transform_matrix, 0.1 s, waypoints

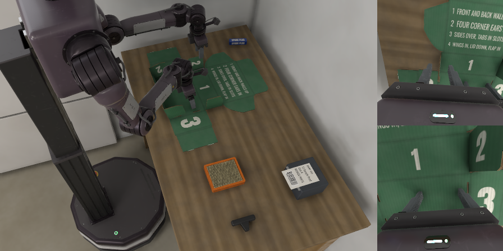R 449 22 16, 17 -2 -99, -14 -99 0, 89. L 575 179 104, 7 -1 -100, -13 -99 0, 40. Base. Camera 8 -861 1235, 25 51 -82, 90 -44 0
right matrix: 0.976 -0.141 0.168 0.449 -0.139 -0.990 -0.024 0.022 0.170 0.000 -0.985 0.016; gripper: 0.089
left matrix: 0.989 -0.132 0.073 0.575 -0.132 -0.991 -0.007 0.179 0.074 -0.003 -0.997 0.104; gripper: 0.040
base: 0.000 0.000 0.000

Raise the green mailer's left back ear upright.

right matrix: 0.976 -0.138 0.168 0.448 -0.135 -0.990 -0.029 0.019 0.170 0.005 -0.985 0.004; gripper: 0.090
left matrix: 0.989 -0.132 0.072 0.577 -0.132 -0.991 -0.007 0.179 0.073 -0.003 -0.997 0.103
base: 0.000 0.000 -0.001
